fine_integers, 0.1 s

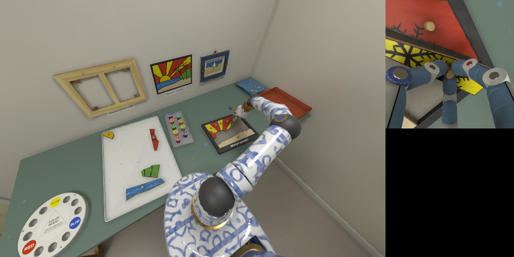R 461 -503 76, 37 -6 -93, 36 -91 20, 8, tips 0 -12 146, 9 6 147, -11 7 146. Base. Head -29 51. Camera 7 114 801, 55 -31 -78, -48 -87 0
46056,-50330,7595,28977,5945,5411,830,0,-1233,14592,947,554,14678,-1138,658,14621,0,0,0,-5058,8877

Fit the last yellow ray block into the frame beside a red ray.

46011,-50437,6468,28924,5905,5382,0,0,-733,14292,148,154,14278,-338,258,14221,12,-13,0,-5054,8870
